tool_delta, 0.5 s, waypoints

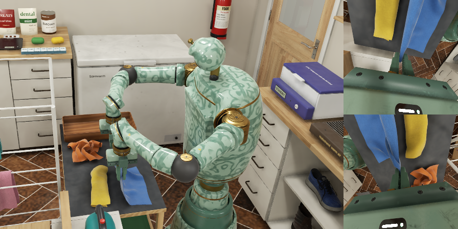R -172 992 1419, 0 100 0, -96 0 -29, 3. L -112 988 1203, 0 100 0, 96 0 28, 10. Base. Camera 1132, 4 50 87, 100 -8 0

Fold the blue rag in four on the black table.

R500503475500499500499 L498498474500500500497 B500500500
